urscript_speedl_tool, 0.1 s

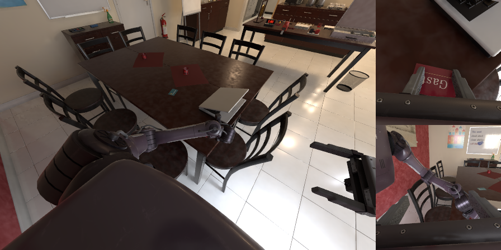R 318 300 115, -89 7 45, 44 -10 89, 110. L 153 620 459, -9 76 64, 99 0 14, 50. Camera 637, 0 77 64, 100 0 0

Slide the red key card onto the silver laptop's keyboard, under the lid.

speedl(in_tool([0.000, 0.000, 0.000, 0.00, 0.00, 0.00]), a=5) # right
rq_move(0) # right
speedl(in_tool([-0.034, 0.053, -0.030, 0.43, -0.03, -0.55]), a=5) # left
rq_move(139) # left
